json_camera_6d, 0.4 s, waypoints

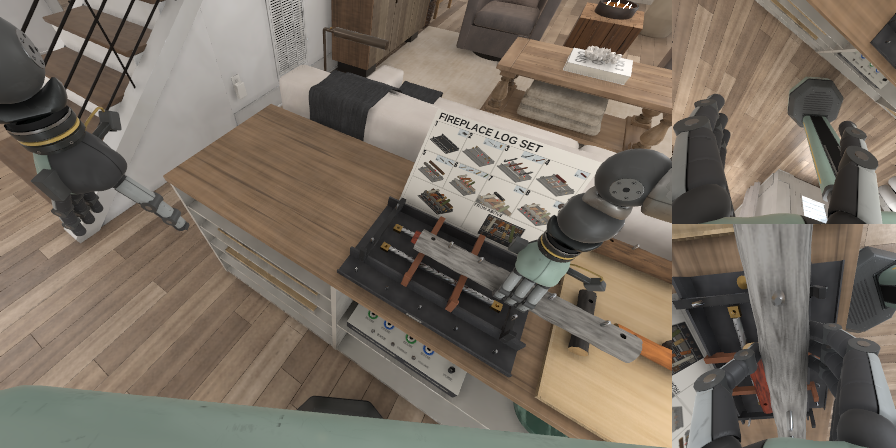R 382 133 623, -1 61 79, -58 64 -50, 46, tips 0 -32 144, 23 32 146, 0 32 147, -23 32 147. L -315 -8 444, 0 61 80, 100 7 -5, 126, tips 0 76 145, 23 -74 147, 0 -74 147, -23 -74 147. Base. Camera 731, 0 -60 -80
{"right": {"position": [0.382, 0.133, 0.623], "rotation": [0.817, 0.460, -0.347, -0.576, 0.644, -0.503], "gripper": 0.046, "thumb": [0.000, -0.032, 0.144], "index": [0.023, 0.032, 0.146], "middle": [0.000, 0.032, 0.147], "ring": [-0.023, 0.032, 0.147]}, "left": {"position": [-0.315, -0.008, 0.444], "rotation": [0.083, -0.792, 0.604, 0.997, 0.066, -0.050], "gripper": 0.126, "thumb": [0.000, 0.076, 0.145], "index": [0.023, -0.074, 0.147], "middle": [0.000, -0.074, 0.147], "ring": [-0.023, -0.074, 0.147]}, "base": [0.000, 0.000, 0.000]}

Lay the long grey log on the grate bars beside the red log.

{"right": {"position": [0.268, 0.086, 0.671], "rotation": [0.823, 0.453, -0.343, -0.568, 0.648, -0.507], "gripper": 0.032, "thumb": [0.000, -0.001, 0.133], "index": [0.023, 0.013, 0.141], "middle": [0.000, 0.013, 0.142], "ring": [-0.023, 0.013, 0.142]}, "left": {"position": [-0.316, -0.007, 0.444], "rotation": [0.083, -0.793, 0.604, 0.997, 0.065, -0.051], "gripper": 0.126, "thumb": [0.000, 0.076, 0.145], "index": [0.023, -0.074, 0.147], "middle": [0.000, -0.074, 0.147], "ring": [-0.023, -0.074, 0.147]}, "base": [0.000, 0.000, 0.000]}
